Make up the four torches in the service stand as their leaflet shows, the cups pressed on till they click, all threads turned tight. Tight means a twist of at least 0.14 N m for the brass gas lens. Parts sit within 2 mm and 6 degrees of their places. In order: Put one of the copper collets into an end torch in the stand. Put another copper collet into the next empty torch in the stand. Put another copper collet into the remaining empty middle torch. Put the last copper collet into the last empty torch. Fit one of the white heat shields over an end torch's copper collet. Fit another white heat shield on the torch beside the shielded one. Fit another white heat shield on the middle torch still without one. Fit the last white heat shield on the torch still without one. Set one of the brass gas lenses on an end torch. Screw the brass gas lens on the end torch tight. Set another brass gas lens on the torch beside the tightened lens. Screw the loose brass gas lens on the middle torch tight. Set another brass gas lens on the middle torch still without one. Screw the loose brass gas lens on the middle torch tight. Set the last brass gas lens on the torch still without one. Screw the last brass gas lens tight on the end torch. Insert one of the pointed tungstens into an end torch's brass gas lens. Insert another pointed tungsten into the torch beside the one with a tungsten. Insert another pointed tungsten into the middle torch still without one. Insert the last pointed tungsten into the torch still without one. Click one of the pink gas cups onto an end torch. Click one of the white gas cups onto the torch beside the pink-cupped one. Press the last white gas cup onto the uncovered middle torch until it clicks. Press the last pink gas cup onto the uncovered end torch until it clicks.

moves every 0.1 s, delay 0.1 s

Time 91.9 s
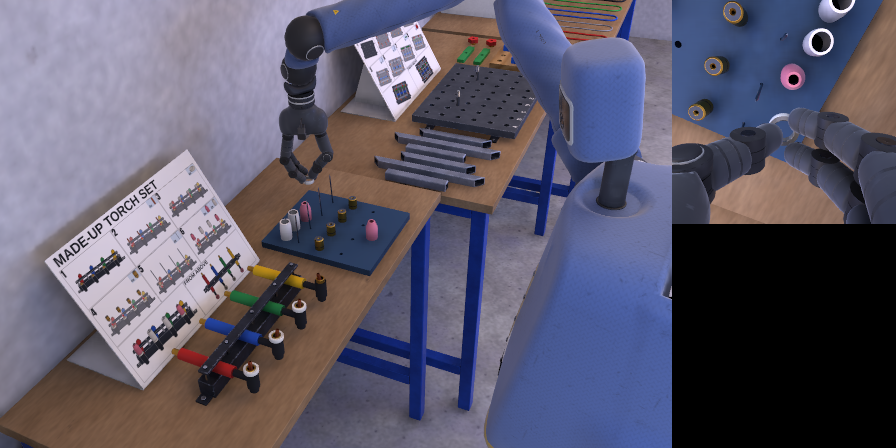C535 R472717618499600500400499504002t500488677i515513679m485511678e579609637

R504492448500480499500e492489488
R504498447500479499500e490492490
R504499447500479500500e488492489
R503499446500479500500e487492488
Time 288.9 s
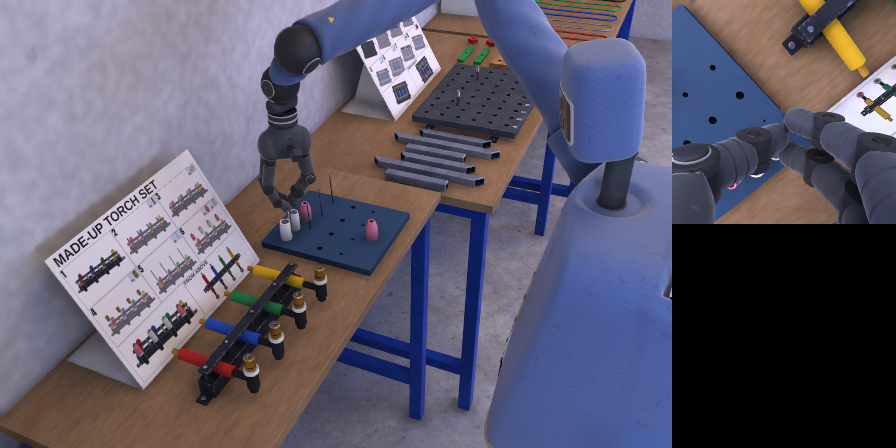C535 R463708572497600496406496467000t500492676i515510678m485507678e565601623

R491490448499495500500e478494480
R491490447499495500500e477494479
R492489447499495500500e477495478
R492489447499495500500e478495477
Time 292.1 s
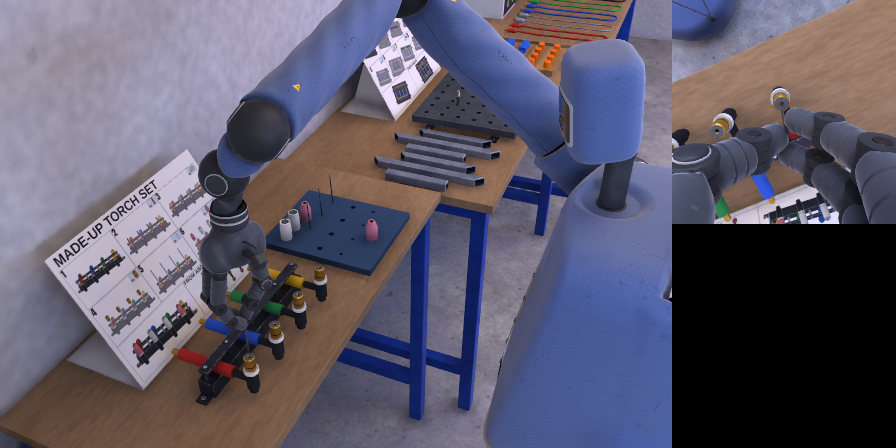C535 R449701477497600493420494440000t500492676i515510678m485507678e524593566

R500506498500499500500
R500505498
hold
R501500499
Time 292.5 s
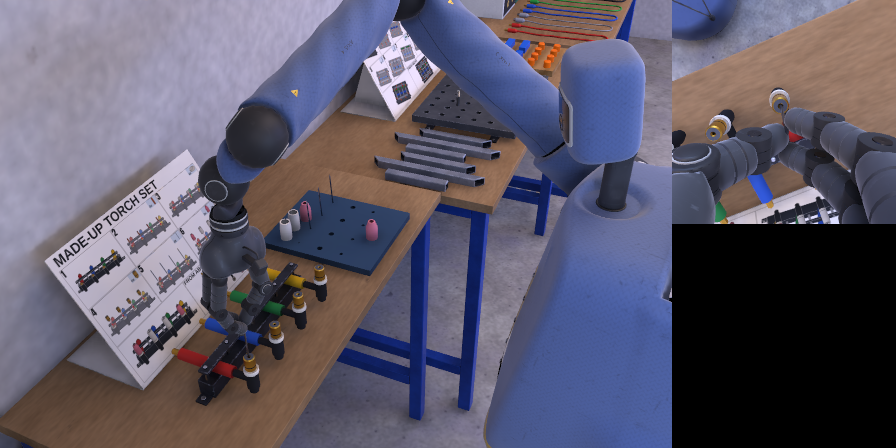C535 R449703477497600493421494439000t500492676i515510678m485507678e522594566

hold
hold
R501508499
R501517499
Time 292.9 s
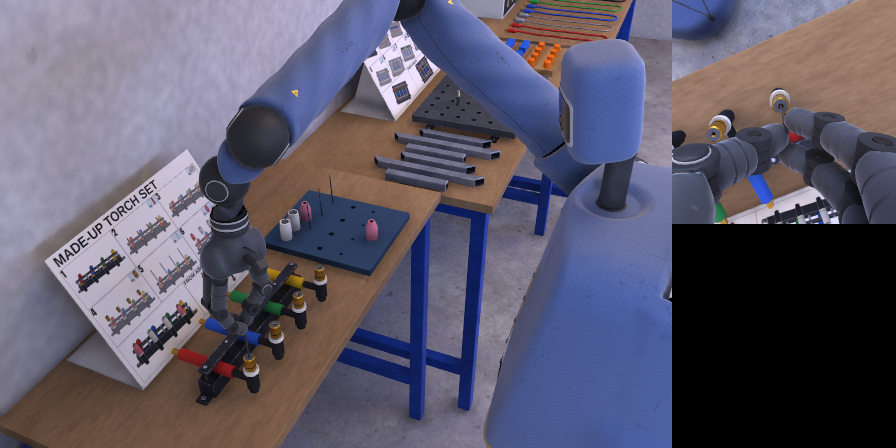C535 R449703477497600493421494439000t500492676i515510678m485507678e522595566

R501522499e491511503
R500521500e492510503
R501521500e492512504
R501520499e491513504
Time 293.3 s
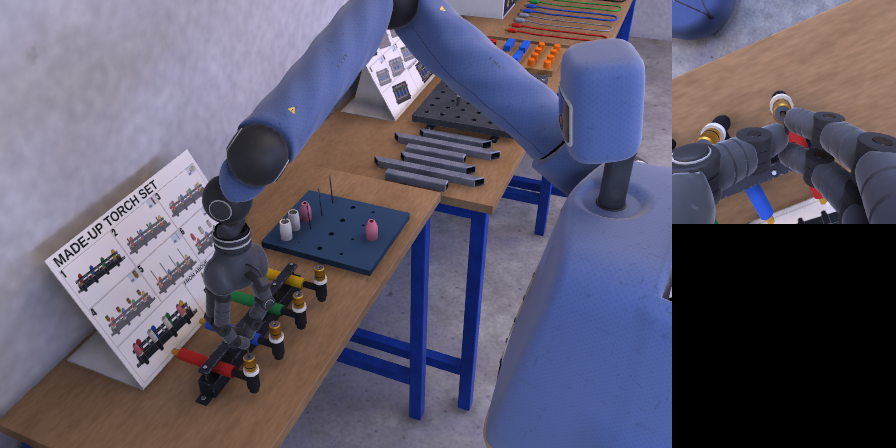C535 R449713477498600493421494439000t500492676i515510678m485507678e519598567

R501516499e493511503
R501511499t500501500e495507502
Ri500499500m500499500
Rt500499500i500501500m500501500
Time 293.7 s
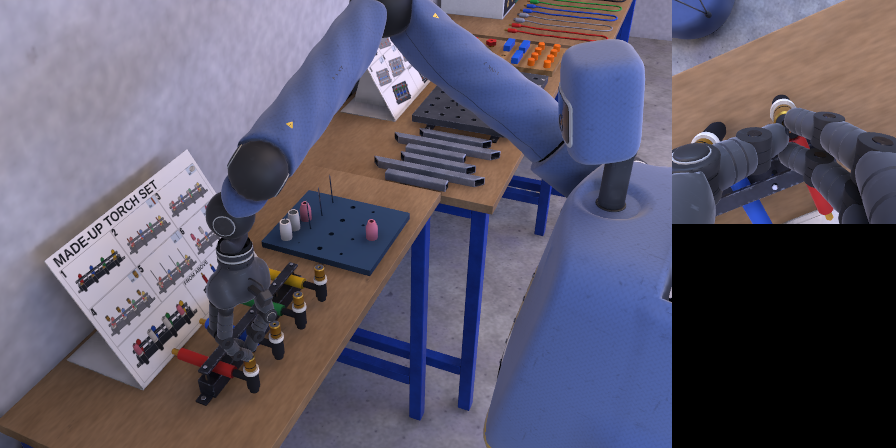C535 R449719477498600493421494439000t500492677i515510678m485507678e517602568

Rt500498500i500502500m500502500
Rt500496500i500504500m500504500
Rt500495500i500505500m500505500
R500497499t500491500i500507500m500509500
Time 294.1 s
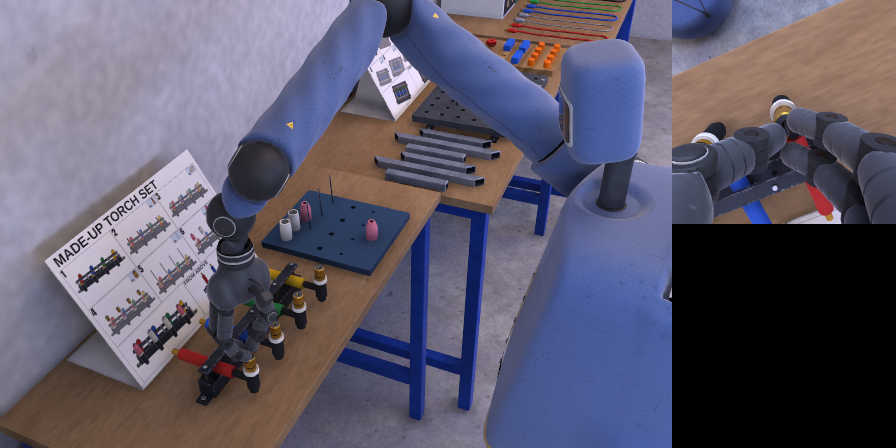C535 R449719477497600493421494439000t500489677i515512678m485509678e516602568

R500490499i500504500
R501482499
R501476499
R502474503
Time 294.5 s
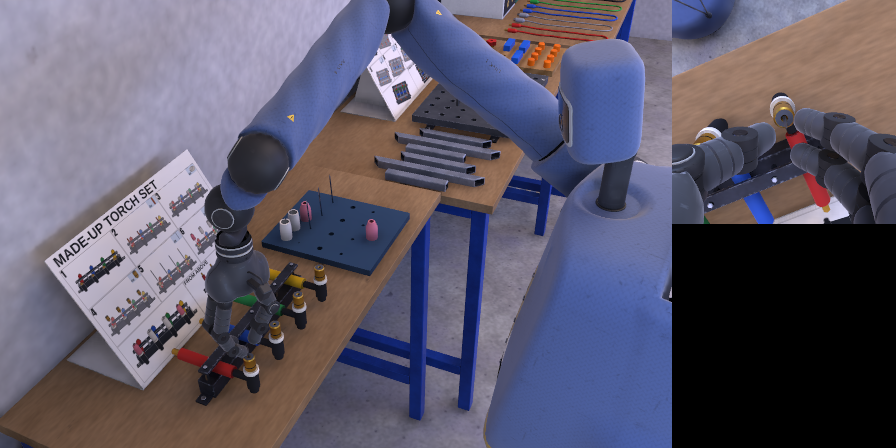C535 R449714477497600493421493439013t500482677i515517678m485517678e518601568

R504478517500499500500e515488511
R507484533500498499500e519490522
R509492546500498499500e521495531
R510498552500497499500e522499536
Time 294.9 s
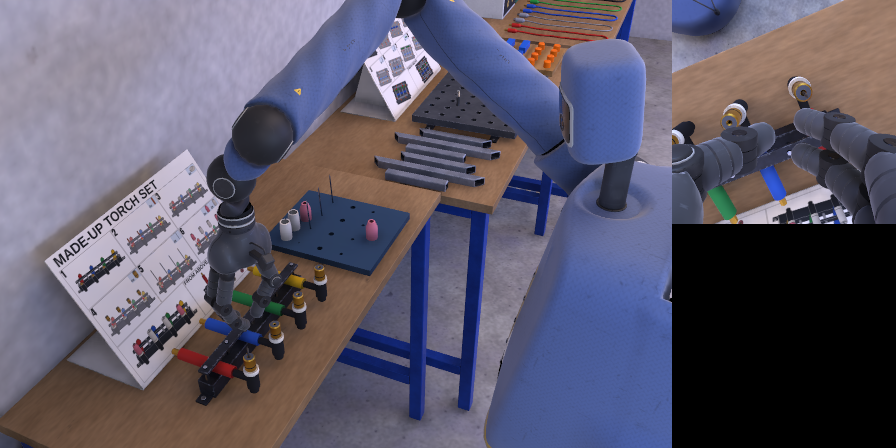C535 R451706487498600493422494438013t500481677i515517678m485517678e524596573

R511501553501497499500e522500536
R512501552501497499500e522500534
R511501552501497499500e523500532
R510501552501497499500e524500530
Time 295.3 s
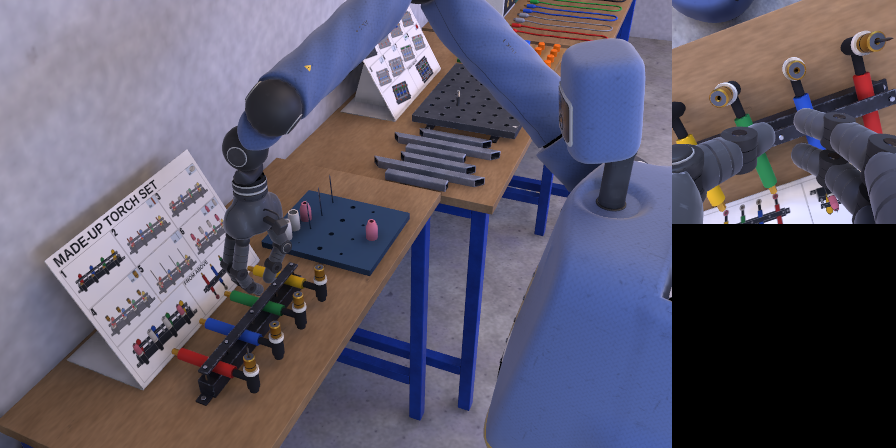C535 R455707510499600492425494434013t500481677i515517678m485517678e534595589

R511502553501497499500e524501528
R511502552501497499500e524501527
R510501552501497499500e524501525
R510501552501497499500e524501523
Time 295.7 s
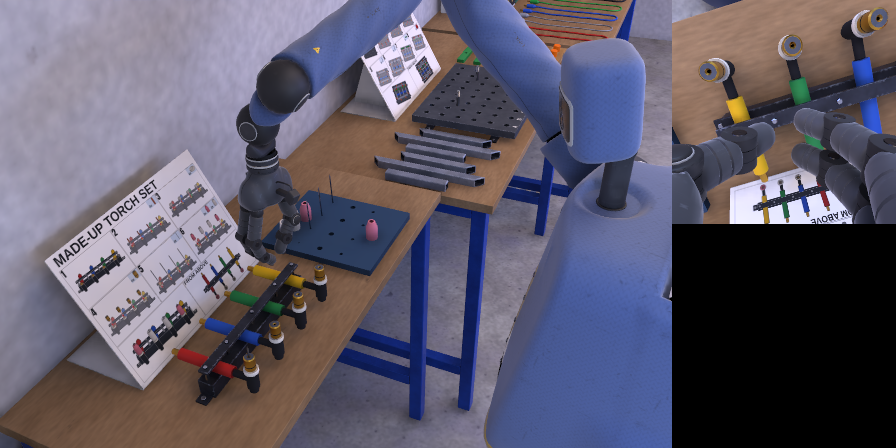C535 R458708533500600493428495431013t500481677i515517678m485517678e545595602

R511501552501497499500e523502522
R511501552501497499500e523502521
R511501552501497499500e522503519
R511501553501497499500e521503517
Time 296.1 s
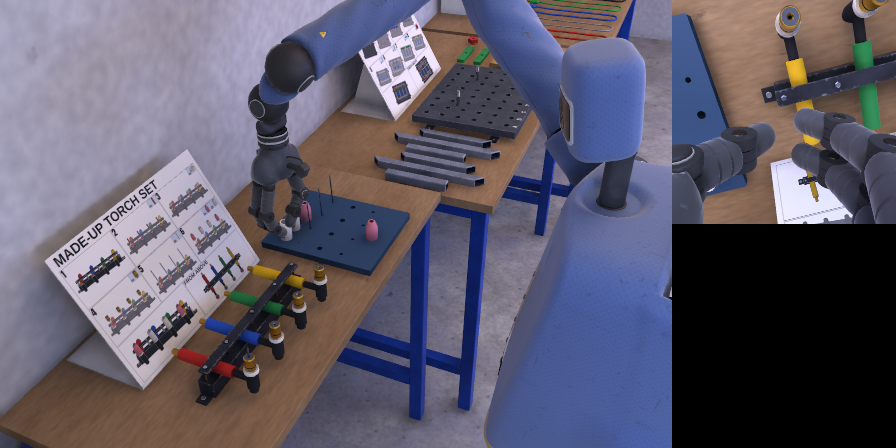C535 R462709557501600493431496428013t500481677i515517678m485517678e556596613

R511501553501497499500e521502515
R510501552501497499500e519502514
R511501552501497499500e518503513
R511502552501497499500e516504512
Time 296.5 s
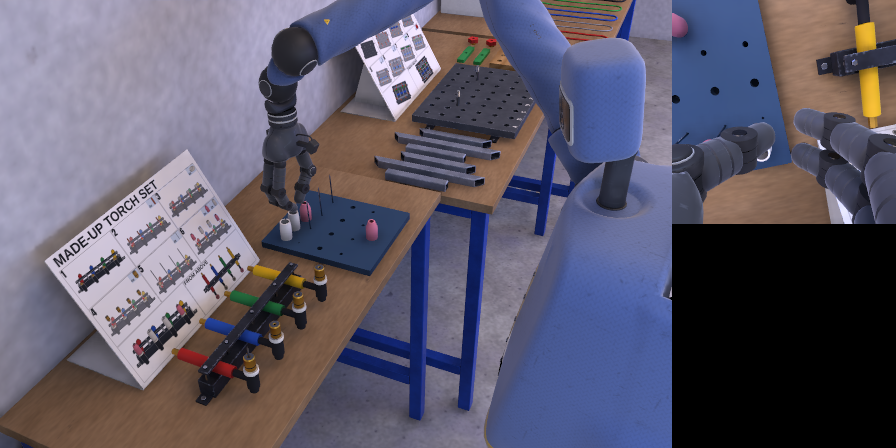C535 R466710580503600493435496424013t500481677i515517678m485517678e566597620

R510508549501498499500e513507512
R509516542501498499500
R505526525
R502532508e492524517
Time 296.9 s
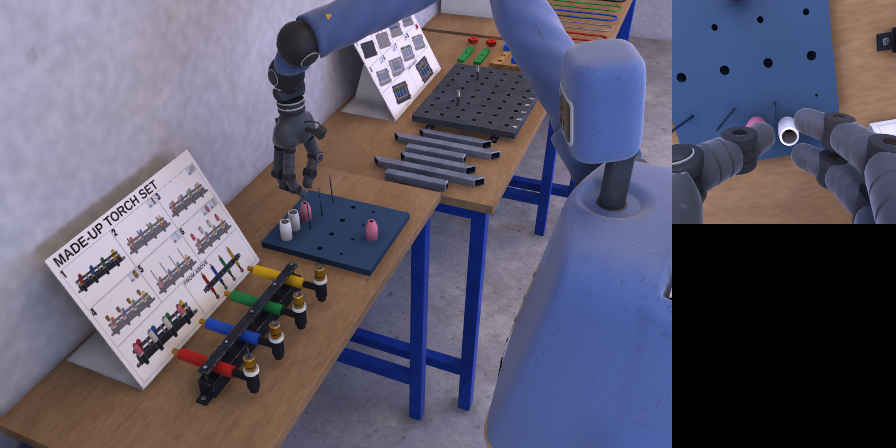C535 R470715600504600493437497422014t500481677i515517678m485517678e572599626

R500528499e491528518
R500520498e494522514
R501511498e496512507
R501503498e498505503
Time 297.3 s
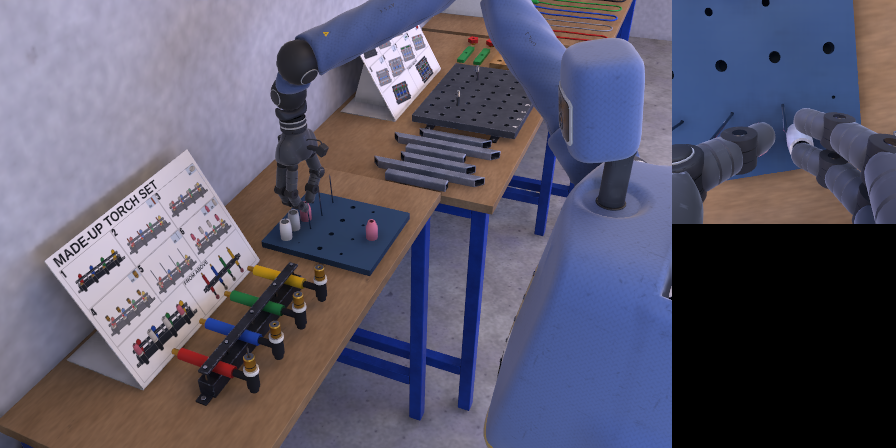C535 R470727601504600493437498422014t500481677i515517678m485517678e569609632

Re498503501
R500499498
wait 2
R500499499
Rt500504500i500495500m500496500
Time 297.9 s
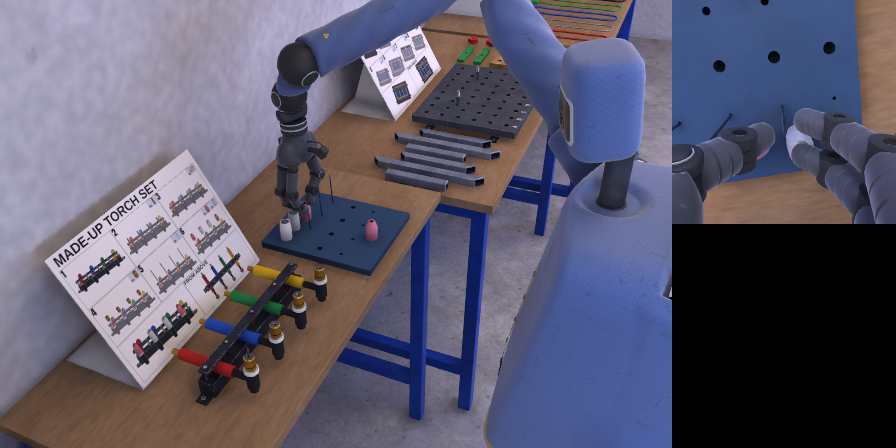C535 R470727601504600494437498422014t500481677i515517678m485517678e569609633

Rt500505500i500494500
Rt500505500m500496500
Rt500505500i500494500m500495500
R500498499t500505500i500494500
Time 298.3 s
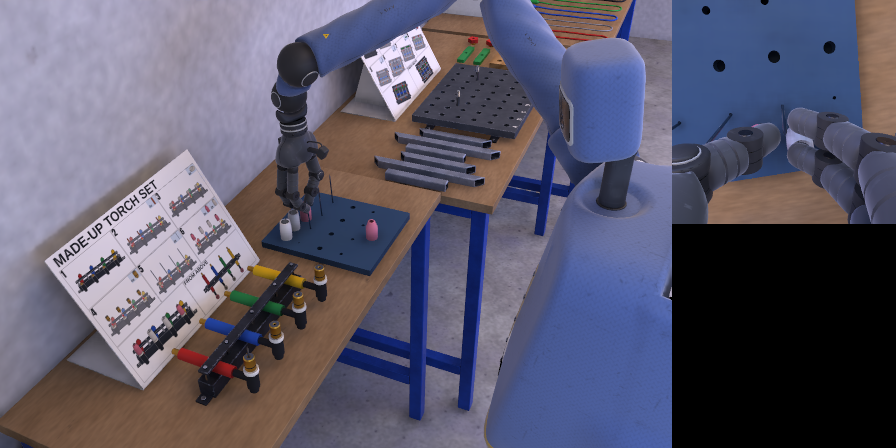C535 R470727601504600494437498422005t500486677i515512678m485514678e569609633

Rt500505500m500495500
Rm500495500
Rt500502499i500497499m500499500
Ri500497498m500500499
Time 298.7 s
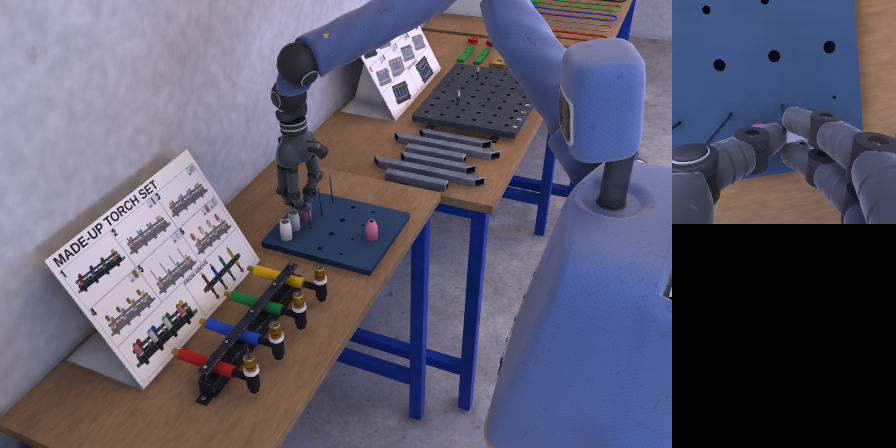C535 R469727601504600494437498422000t500490677i515508679m485508678e569609633

R502498497502500502500t500503499i500495498m500499499
R503496497502500504500
R503494497502499504500
R502493498
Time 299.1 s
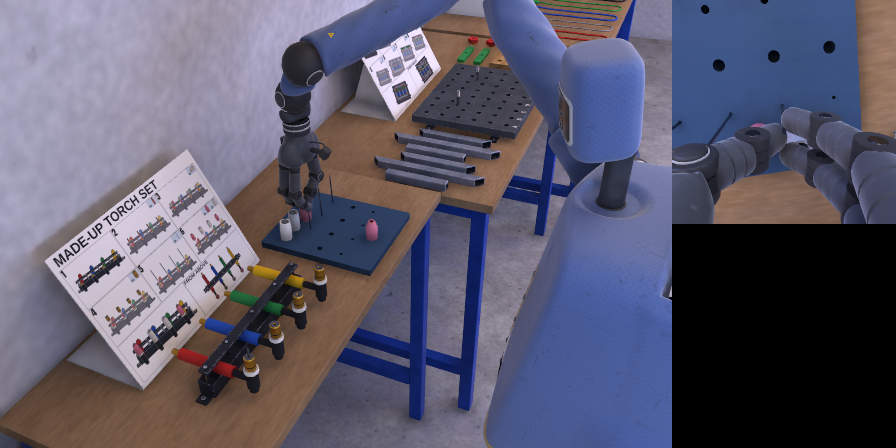C535 R470727601502600495437497422000t500491677i515507678m485507677e571609634

hold
hold
hold
hold
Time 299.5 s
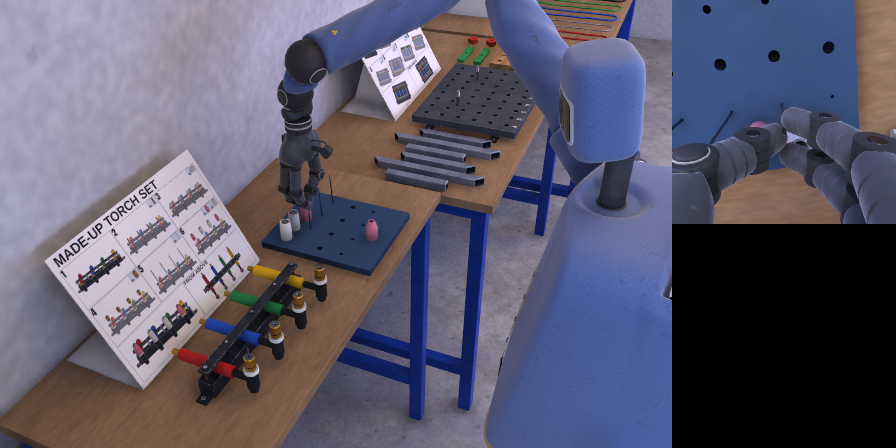C535 R470725600500600496438497422000t500491677i515507679m485507677e573608634

R501492499
R501486498
R499478493
R498475486
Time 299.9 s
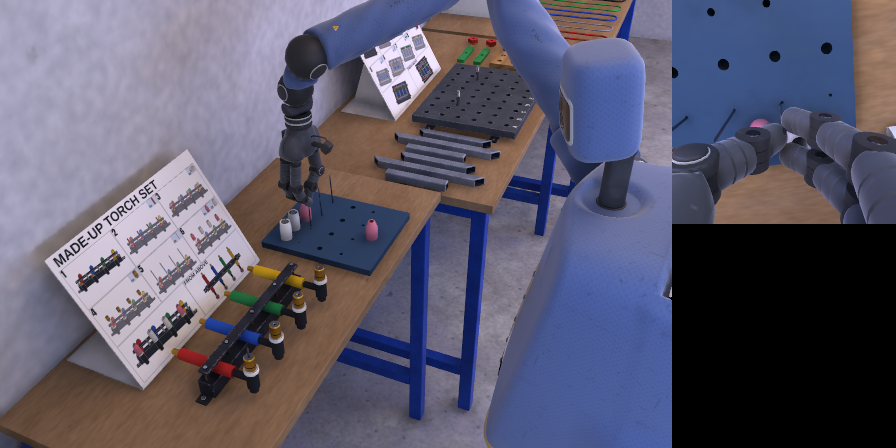C535 R470722600500600496438497422000t500491677i515507679m485507677e574607633

R496475471500499500500e494488488
R494480458500498500500e488488485
R493484450499497500500e484490484
R493486447499497500500e482492484
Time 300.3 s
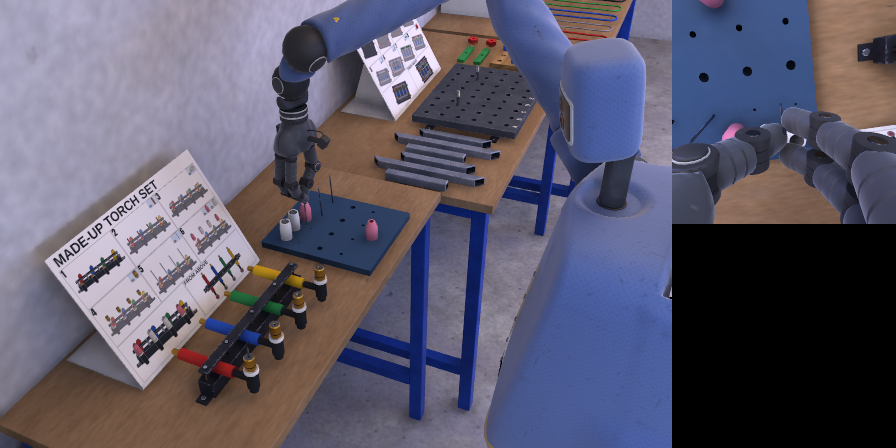C535 R469714590499600496439496421000t500491677i515507679m485507677e572602628

R493486448499497500500e481493483
R493486448499497500500e480493483
R493486447499497500500e480493482
R493486447499497500500e479494481
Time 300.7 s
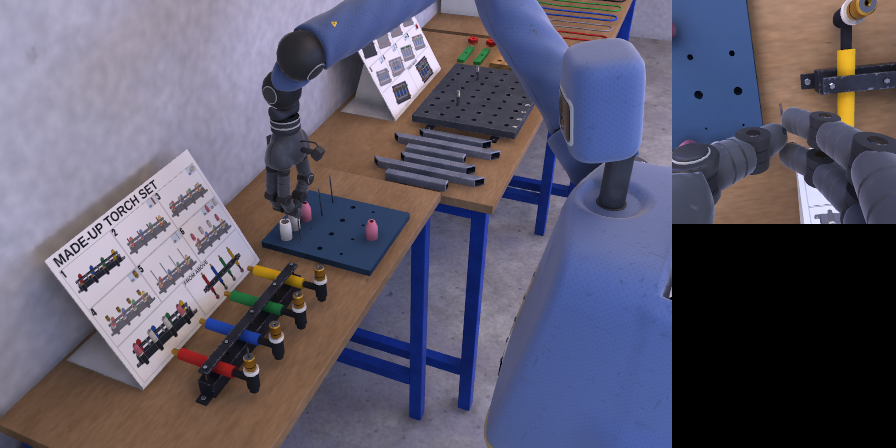C535 R466707565500600495443496418000t500491677i515507679m485507677e564597620

R492487447499497500500e479494480
R492486448499497500500e480494479
R493486447499497500500e480494477
R493486448498497500500e480495477
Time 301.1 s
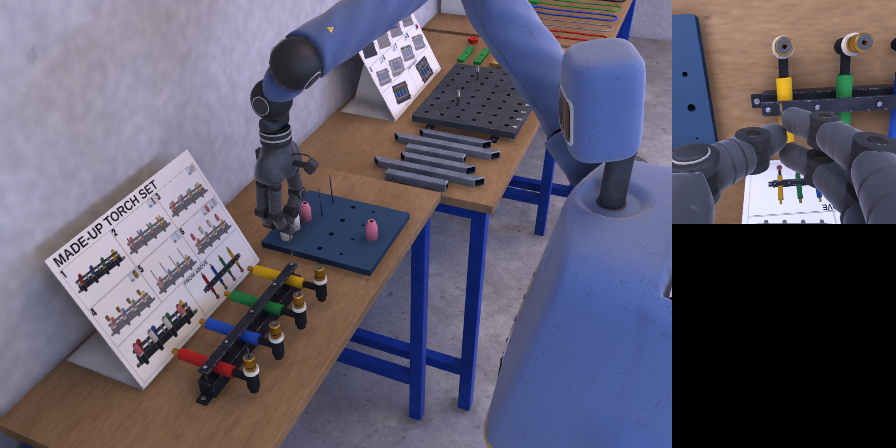C535 R464702543500600495447496415000t500491677i515507679m485507677e555593609

R493486447498497500500e480495476
R493487448499497500500e479495474
R493487447499497500500e479496473
R493487447499497500500e480496472
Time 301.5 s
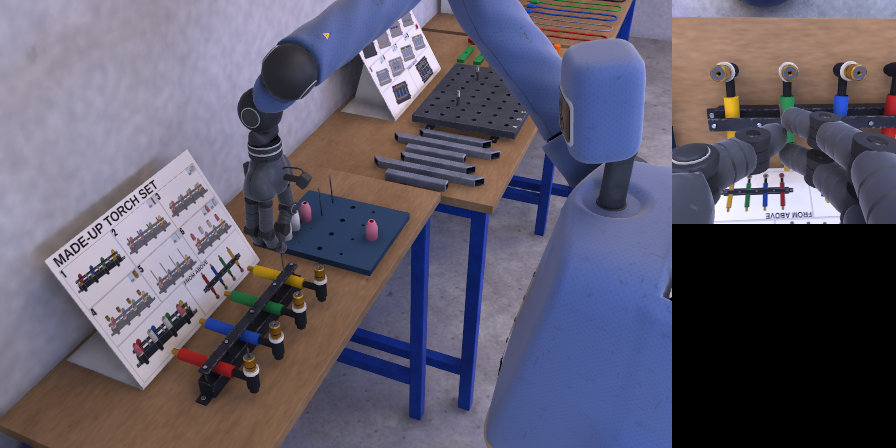C535 R461697521501600494451495413000t500491677i515507679m485507677e547590597

R493488448499497501500e481496471
R493490451499497501500
R496501465499498500500
R498513479499499500500
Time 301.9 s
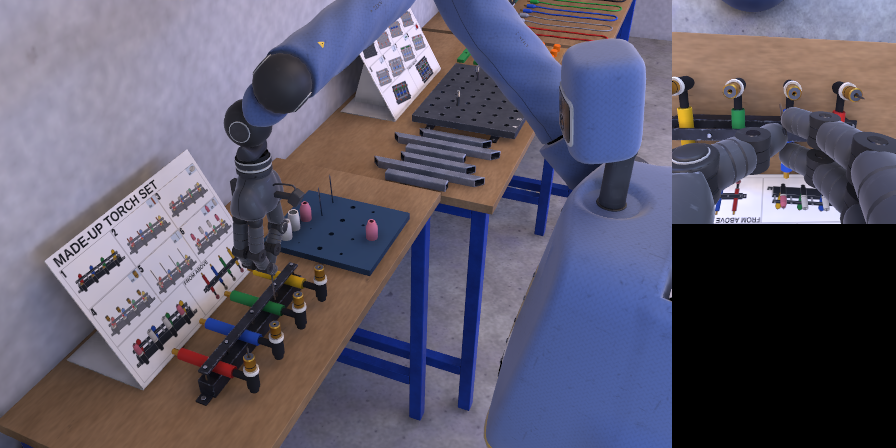C535 R459692500500600493454494411000t500491677i515507679m485507677e539587584

R499516491499499500500
R500511497
R501508499
R501507498
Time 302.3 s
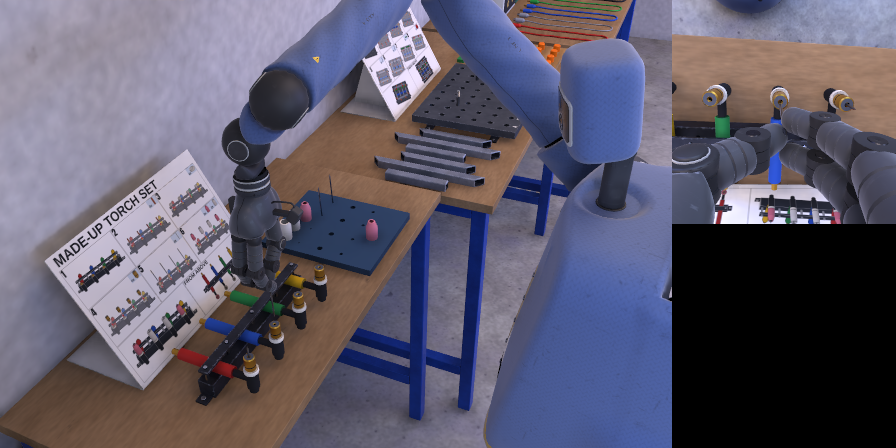C535 R458698496501600492455494411000t500491677i515507679m485507677e534590582

R500504498
R500501499
hold
hold
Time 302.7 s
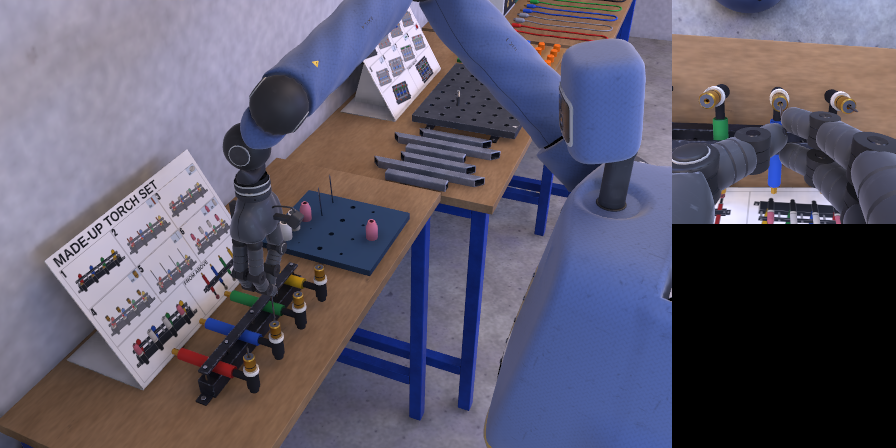C535 R458700496501600492455493411000t500491677i515507679m485507677e533592583

hold
R500502498
R499505499
R499505499
